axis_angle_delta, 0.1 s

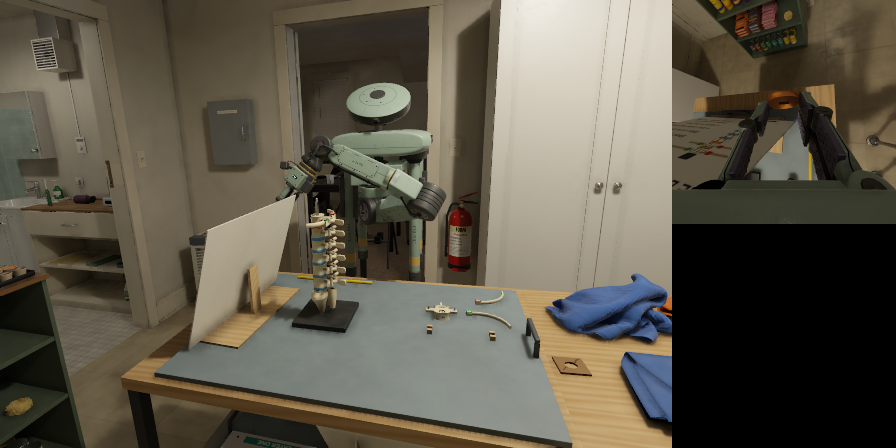R 565 -263 1109, 27 -59 -76, -94 0 -33, 37. Base. Camera 1683 259 1355, -93 -27 -24, -27 96 -4

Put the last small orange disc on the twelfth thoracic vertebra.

position: 0.2 0.4 2.1; rotation: -0.39 0.63 0.68 17.1; gripper: 2.9
base: 0.0 0.0 0.0
